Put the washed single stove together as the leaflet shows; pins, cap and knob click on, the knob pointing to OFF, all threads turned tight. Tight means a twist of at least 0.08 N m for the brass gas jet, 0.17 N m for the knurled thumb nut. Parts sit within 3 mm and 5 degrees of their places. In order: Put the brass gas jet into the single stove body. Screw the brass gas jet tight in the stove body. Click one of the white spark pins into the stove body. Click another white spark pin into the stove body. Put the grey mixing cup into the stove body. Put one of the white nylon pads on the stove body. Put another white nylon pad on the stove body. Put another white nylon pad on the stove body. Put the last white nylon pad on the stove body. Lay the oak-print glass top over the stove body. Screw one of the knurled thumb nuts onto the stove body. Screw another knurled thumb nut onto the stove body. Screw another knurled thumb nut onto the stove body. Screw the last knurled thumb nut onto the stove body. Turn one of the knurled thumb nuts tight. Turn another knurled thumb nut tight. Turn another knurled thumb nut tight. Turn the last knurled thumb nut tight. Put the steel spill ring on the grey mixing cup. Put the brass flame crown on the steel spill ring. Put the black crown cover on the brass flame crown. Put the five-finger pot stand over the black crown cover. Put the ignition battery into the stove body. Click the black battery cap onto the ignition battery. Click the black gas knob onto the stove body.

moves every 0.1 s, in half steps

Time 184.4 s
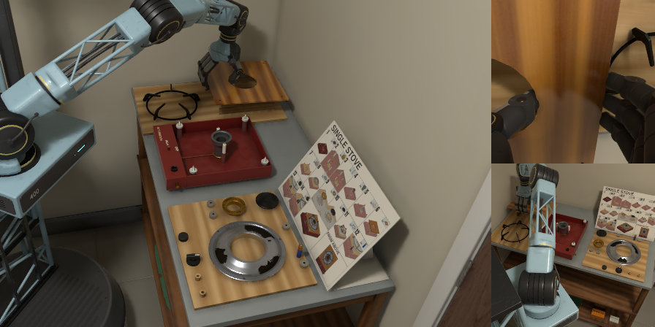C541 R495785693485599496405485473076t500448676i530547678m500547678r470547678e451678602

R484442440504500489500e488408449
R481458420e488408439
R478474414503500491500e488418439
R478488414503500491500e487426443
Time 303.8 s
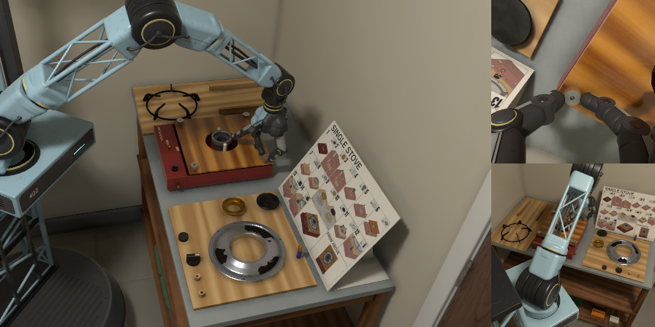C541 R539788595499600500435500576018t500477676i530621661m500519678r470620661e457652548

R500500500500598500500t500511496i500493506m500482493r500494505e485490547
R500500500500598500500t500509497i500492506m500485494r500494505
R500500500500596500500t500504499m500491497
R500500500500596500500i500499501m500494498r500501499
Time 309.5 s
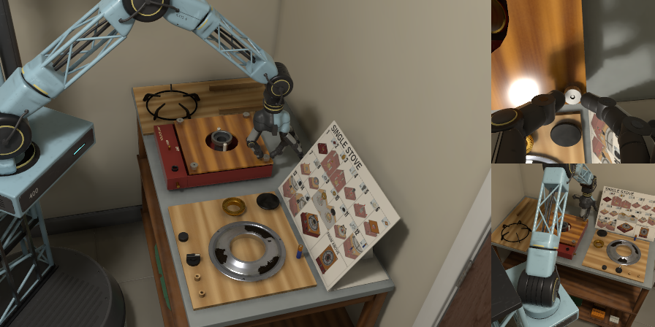C541 R539788594499600500599501513020t500477676i530611667m500520678r470614666e448650575

R500500500m500502500
Rt500496500m500504500
Rt500497500i500504498r500503498
Ri500508495r500506495
R500500500500488498500i500509494r500507494
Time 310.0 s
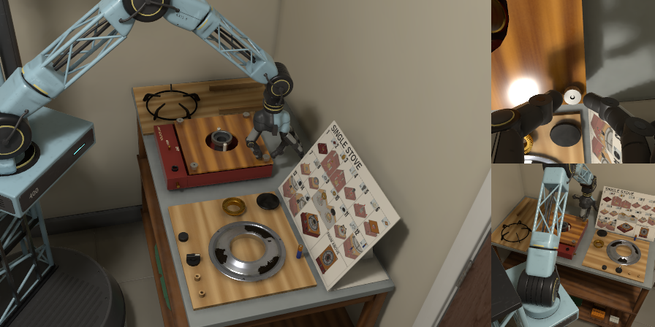C541 R539788594499600500599501514027t500474676i530615665m500524678r470617663e448650575

R500500500500452498500i500508494r500507495e504496487
R500500500500418500500i500506495r500505496
R500500500500406500500
R500500500500406500500i500502498
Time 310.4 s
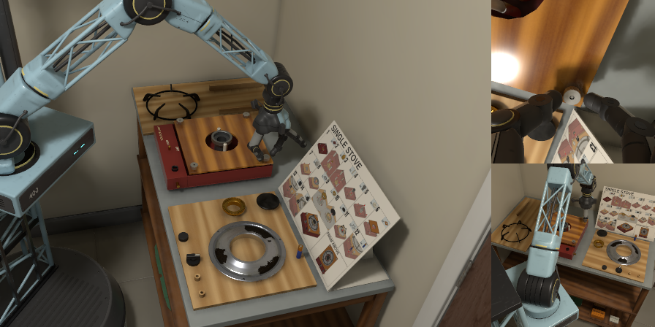C541 R539788594500600500579500561027t500474676i530623658m500524678r470624657e450649569

R498498500500406500500
R498500500500406502500
R500500500500406502500e513502466
R500500500500406500500
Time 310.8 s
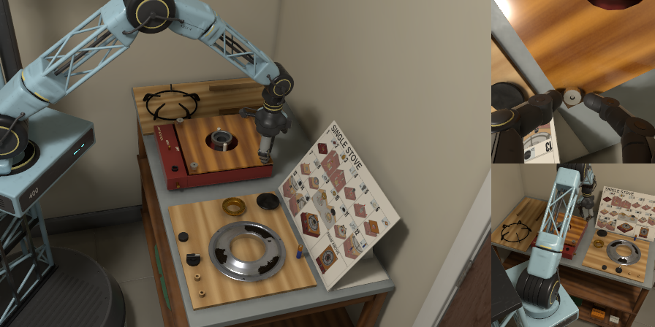C541 R539788595500600500519500598027t500474676i530624657m500524678r470624657e453649561

R498500500500406500500
R497500496500406500500
R500500498500406500500
R500500500500408500500
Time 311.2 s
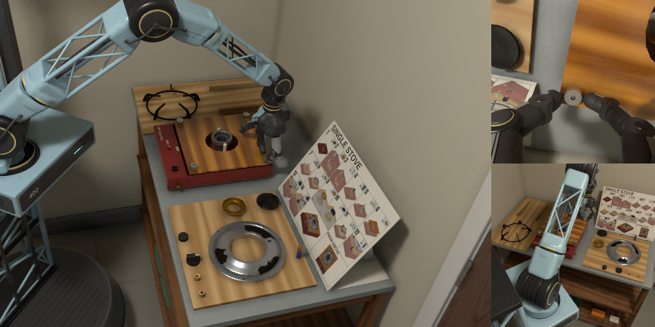C541 R539788595500600500449500586027t500474676i530624657m500524678r470624657e456650552

R500500498500408500500
R500502498500406500500
R500502498500408500500t500501500m500499500
R500502500500432500500t500505500m500495500
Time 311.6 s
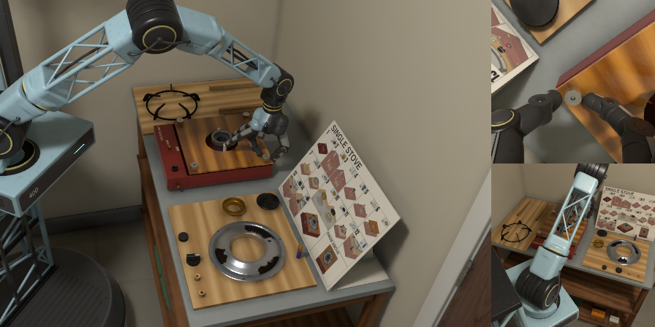C541 R539788594500600500405500532027t500474676i530624657m500524678r470624657e459652543

R498500500500466500500
R498500502500518500500t500505500m500495500
R500500500500566500500t500502500m500501500e489492534
R500500500500590500500t500504498i500499501m500493497r500499501
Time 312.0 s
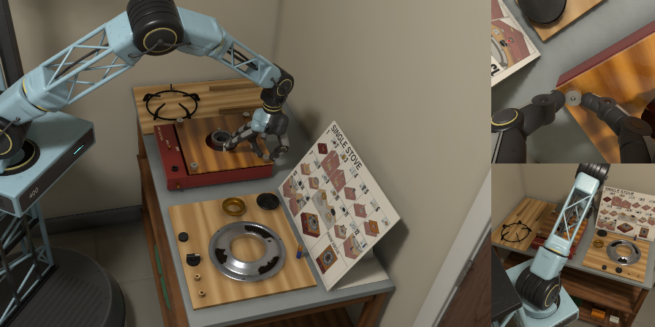C541 R539788594500600500408500539020t500477676i530624657m500521679r470624657e459652544

R500500500500596500500t500508497i500493506m500486495r500494505
R500500500500596500500t500511495m500482493r500493506
R500500500500596500500t500506498i500492506m500490497r500492506
R500500500500598500500t500503499i500492506m500494498r500492506
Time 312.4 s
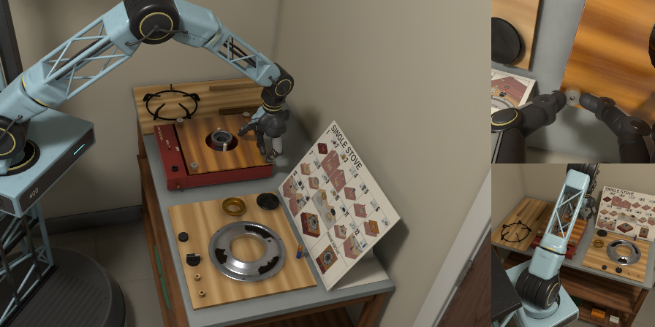C541 R539788595500600500458500591016t500479675i530618663m500518677r470618663e456650553

R502502500500598500500e485494545
R502502500500596500500i500495503r500495503
R500502500500596500500
R500502500500596500500i500499500r500499500
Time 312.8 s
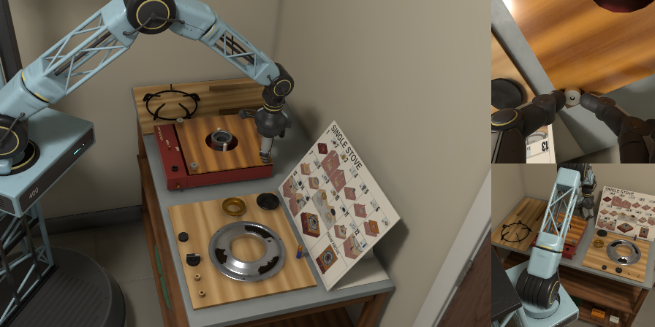C541 R539788595500600500531500595017t500479675i530610668m500519677r470610668e453649562

R500502500500596500500
R500502498500596498500
R500502498500596498500e485502547
R500502500500596500500
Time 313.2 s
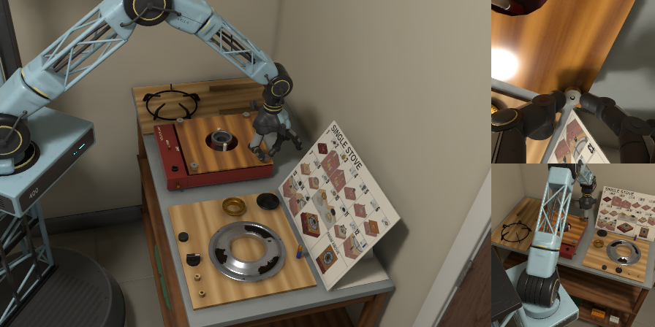C541 R539788594500600500587500550017t500479675i530611667m500519677r470611667e449649571

R500502500500580500500t500502499i500501500m500497499r500501500
R500498500500542500500t500501500i500501500m500499500r500500501
R500498500500512500500t500499500i500499500m500501500r500499500
Rm500501500r500499500
